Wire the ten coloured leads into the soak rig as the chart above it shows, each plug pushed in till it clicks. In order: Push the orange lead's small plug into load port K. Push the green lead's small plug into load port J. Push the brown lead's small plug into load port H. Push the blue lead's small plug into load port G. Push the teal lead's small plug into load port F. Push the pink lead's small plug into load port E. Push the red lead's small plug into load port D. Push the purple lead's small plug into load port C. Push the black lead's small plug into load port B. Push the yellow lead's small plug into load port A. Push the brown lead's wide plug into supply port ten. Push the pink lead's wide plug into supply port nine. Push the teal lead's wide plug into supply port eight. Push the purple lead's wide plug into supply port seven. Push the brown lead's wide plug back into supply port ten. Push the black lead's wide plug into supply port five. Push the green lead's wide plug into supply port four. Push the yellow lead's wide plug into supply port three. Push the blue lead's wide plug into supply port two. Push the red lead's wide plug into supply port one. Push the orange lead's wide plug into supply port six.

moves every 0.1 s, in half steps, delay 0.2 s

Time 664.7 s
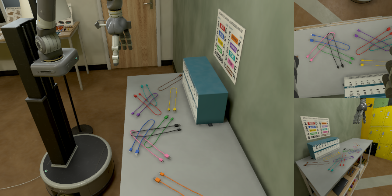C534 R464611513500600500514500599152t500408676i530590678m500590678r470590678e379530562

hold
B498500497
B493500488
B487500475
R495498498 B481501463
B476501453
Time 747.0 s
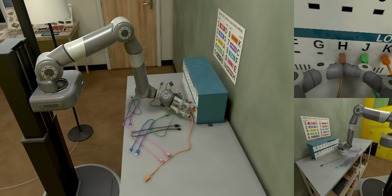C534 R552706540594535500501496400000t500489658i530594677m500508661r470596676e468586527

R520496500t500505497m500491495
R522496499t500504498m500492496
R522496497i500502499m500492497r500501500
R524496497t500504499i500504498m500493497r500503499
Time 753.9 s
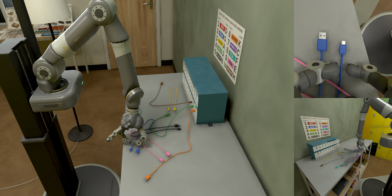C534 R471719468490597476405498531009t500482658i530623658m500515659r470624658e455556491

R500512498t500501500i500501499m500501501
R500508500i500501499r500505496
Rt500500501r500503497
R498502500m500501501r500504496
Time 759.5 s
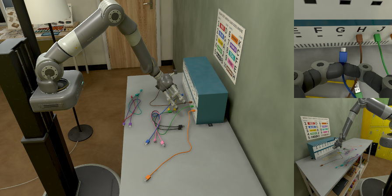C534 R543703551566574488491492401000t500489659i530595676m500509662r470595676e458567526

R502498498502500498500t500514491i500499501m500478484r500499501
R500500498t500510494i500496502m500483489r500496502
Rt500508495i500497502m500486491r500497502
Ri500499500r500499500
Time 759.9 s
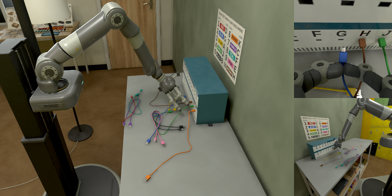C534 R546705551567574490492493401000t500489659i530595676m500509662r470595676e460569526

Ri500501499
Ri500502499m500487492r500501499
R504502499t500506496m500490494
R510504498t500505497m500492495r500501500
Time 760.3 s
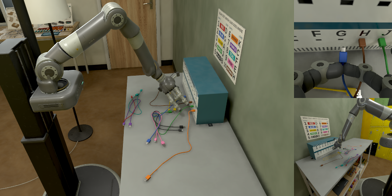C534 R546705550567573490492493401000t500489659i530592677m500508662r470592677e460569526

R514506497t500504498i500502499m500493496r500502499
R516508497t500503498i500505498m500494496r500505498
R514508499i500508496m500495497r500508496
R512506499i500510495r500510495
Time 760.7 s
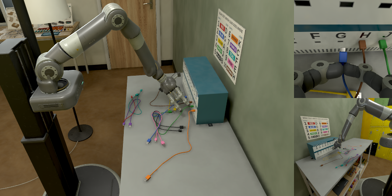C534 R547706550567574490492493401000t500489659i530594676m500509662r470594676e461571526

R510506498i500509495r500509495
R508504498i500507496r500507496
Ri500505497r500505497
hold
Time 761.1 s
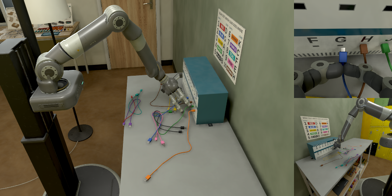C534 R550708550567573489492493401000t500489659i530604671m500509662r470604671e462573526

Ri500502499
Rr500502499
hold
hold
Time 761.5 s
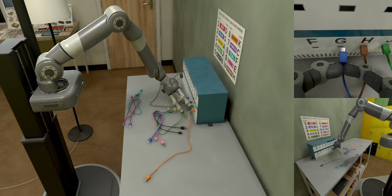C534 R551708550567573490492493401000t500489659i530609669m500509662r470608669e462573526

R504506501
R507510505
R505510505
R505508505
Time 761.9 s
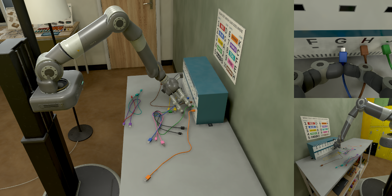C534 R551708550567573490492493401000t500489659i530610668m500509662r470610668e462574526

R505508503
R505508503
R504504501
R504500499
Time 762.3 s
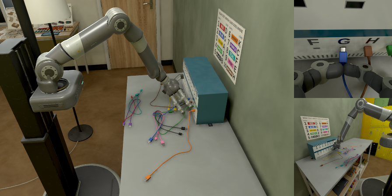C534 R552710551567573489492493401000t500489659i530610668m500509662r470610668e463576527

R506498499i500501500
hold
R503496497500496490500
R501494496502494479500i500502498
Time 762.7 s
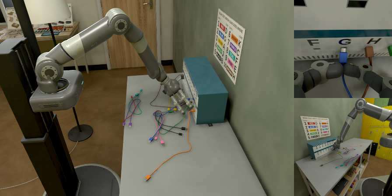C534 R553711551567574489492493401000t500489658i530610668m500509661r470610668e463577527

R501494496503494475500i500503497
R503494495502494473500i500502498
R505494497500494473500i500498501
R505492497500494473500
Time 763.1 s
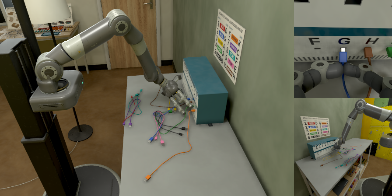C534 R552710551575565492495494400000t500489659i530612667m500509661r470610668e464578526

R505488497502494473500
R507486496502494473500
R509486496500492471500
R510490498500492473500
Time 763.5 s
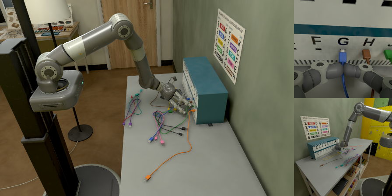C534 R552709551587550496498496400000t500488658i530611668m500509661r470611668e467583525

R508492498501496484500
R508494498
hold
hold
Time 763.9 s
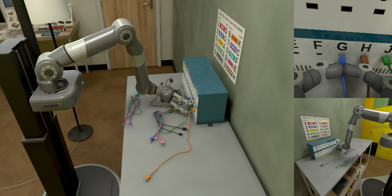C534 R553707550594535500501496400000t500488658i530610668m500509661r470611668e469589525

R510498500
R512498499
R516496499
R518496498
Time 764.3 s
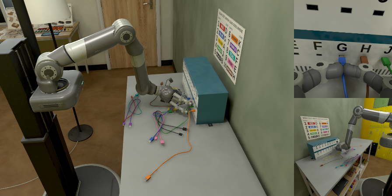C534 R553706550594535500501496400000t500489658i530610668m500509661r470611668e469589525

R518496498
R520496498
R522496495
R523496495
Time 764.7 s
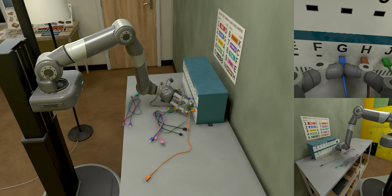C534 R553706550594535500501496400000t500489658i530610668m500509660r470611668e469589525

hold
hold
R518498498
hold
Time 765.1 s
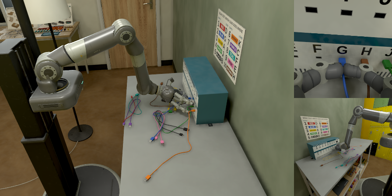C534 R554706550594535500501496400000t500488657i530610668m500509660r470611668e469589525

R518496498
R520498498
R520498498
hold
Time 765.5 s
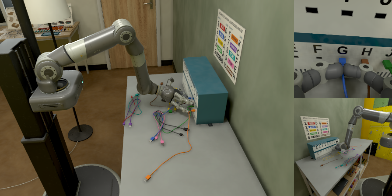C534 R554706550594535500501496400000t500488657i530610668m500509660r470611668e469589525

hold
R514498497
R507498496
R503500497t500501500i500504498m500498499r500503498
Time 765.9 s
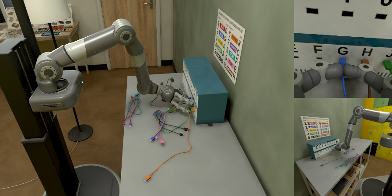C534 R555706551594535500501496400000t500488657i530610668m500509660r470611667e469589525

R500500498t500496500i500510493m500504500r500509493
R495500497t500493500i500513490m500508500r500513490
R491500498500500502500t500493500m500508500r500511491
R479498498500500510500r500507494
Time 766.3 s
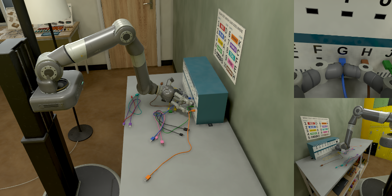C534 R554706550594534500501496400000t500487658i530615665m500509660r470614665e469589525

R465496497500500520500t500498500i500502498m500504500r500502498
R458494497500502529500m500501500
R461492498499502535500
R467490499498500539500
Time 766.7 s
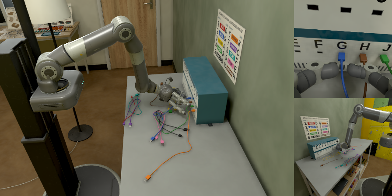C534 R550706550591542500501497400012t500481658i530624658m500517660r470625656e467583524

R473482498498500539500
R475462497500498539500
R474444502500496537500
R465436510497488533500
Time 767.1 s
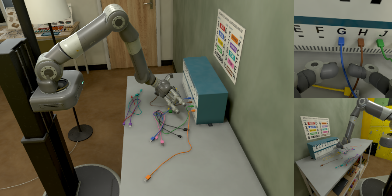C534 R542704549577564498501496400013t500481658i530625657m500517660r470625657e461569522

R458440523498478529500
R448464536499472523500
R442492543498468517500
R440510546497464513500
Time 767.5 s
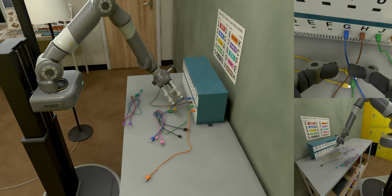C534 R534692552559581504512496401013t500481658i530625657m500517660r470625657e448552523

R441514548498464511500
R440514546498466511500
R442514543496466511500
R442512545496464509500
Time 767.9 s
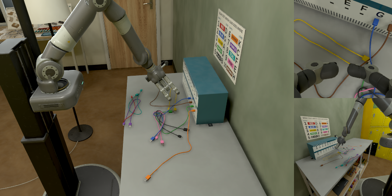C534 R520692562548586516537497407013t500481658i530625657m500517660r470625657e444548523

R444512545496464509500
R446510542494464510500
R446510544494466510500
R444512545493466508500
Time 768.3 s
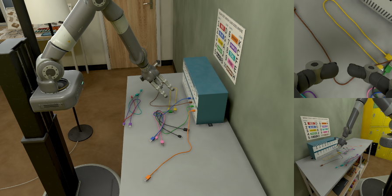C534 R507695572536590524561497421013t500481658i530625657m500517660r470625657e442548526

R444516543493466508500
R442518545493466508500
R441522550491464506500
R441532550491466506500
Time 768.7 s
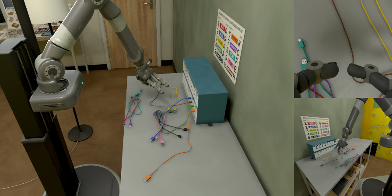C534 R494698582524593528580497440013t500481658i530625657m500517660r470625657e438548534

R446540544493468506500
R458548532493472504500
R472552522494480501500
R485550514498486500500
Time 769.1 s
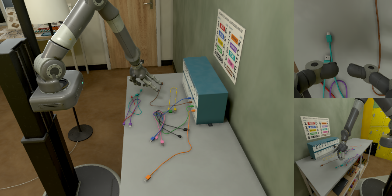C534 R481705593512596526593498464013t500481658i530625657m500517660r470625657e436552544

R495542505498492502500
R500522498
R498506500
hold
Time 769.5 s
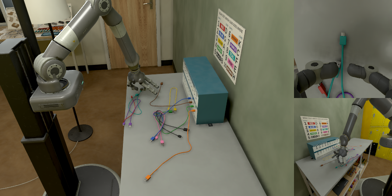C534 R477716596508597524597498475013t500481658i530625657m500517660r470625657e440560549

hold
hold
R500500500
R501504506500500498500t500501499m500498499r500499501
